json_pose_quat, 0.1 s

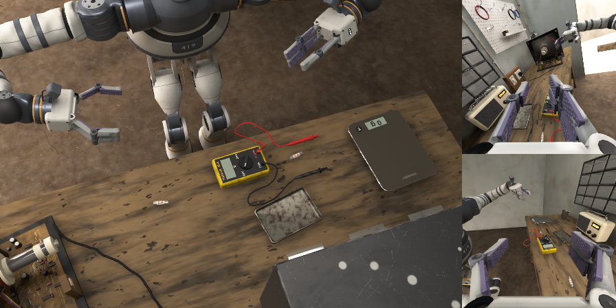R 368 -226 244, 22 96 -19, 97 -22 2, 106. L 376 205 284, 41 -89 -18, -87 -32 -38, 38. Camera 944 -151 1085, -43 15 -89, 30 95 1
{"right": {"position": [0.368, -0.226, 0.244], "rotation": [0.390, -0.598, -0.487, -0.503], "gripper": 0.106}, "left": {"position": [0.376, 0.205, 0.284], "rotation": [0.232, 0.553, -0.533, 0.596], "gripper": 0.038}}

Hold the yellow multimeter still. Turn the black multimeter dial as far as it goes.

{"right": {"position": [0.382, -0.203, 0.227], "rotation": [0.373, -0.611, -0.509, -0.477]}, "left": {"position": [0.397, 0.198, 0.262], "rotation": [0.213, 0.485, -0.638, 0.559], "gripper": 0.028}}
